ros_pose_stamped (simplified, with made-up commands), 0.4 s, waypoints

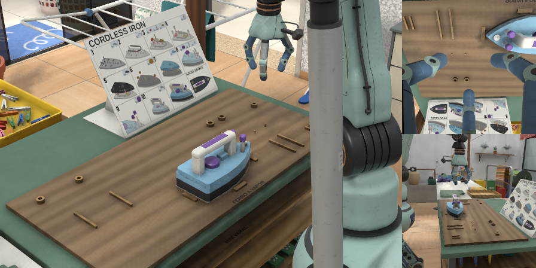R 353 -202 264, -1 -1 -100, 53 85 -1, 64, tips 0 -40 147, 34 20 147, -35 20 147. Base. Camera -476 990 912, 57 -65 -50, -75 -66 0
pose: {position: {x: 0.3533, y: -0.2017, z: 0.2643}, orientation: {x: -0.276, y: -0.961, z: 0.006, w: 0.002}}
gripper: {position: 0.0638}
thumb: {thumb_x: 0.0000, thumb_y: -0.0399, thumb_z: 0.1468}
index: {index_x: 0.0345, index_y: 0.0201, index_z: 0.1466}
middle: {middle_x: -0.0346, middle_y: 0.0199, middle_z: 0.1467}
base: {forward: 0.0000, left: 0.0000, turn_left: 0.000}

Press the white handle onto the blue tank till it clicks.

finished: true
